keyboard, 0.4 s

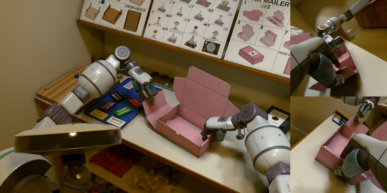R 286 985 1060, -12 99 9, -80 -15 58, 0, tips 21 49 154, 24 75 153, 9 57 80. L 16 905 1262, 29 92 -27, -67 39 63, 12, tips 22 -35 153, 23 -81 155, 9 -54 93. Base. Camera 1852, 0 57 82, 100 0 0

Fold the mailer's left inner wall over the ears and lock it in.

L> x11 thumb 0 -6 0 index 0 6 0
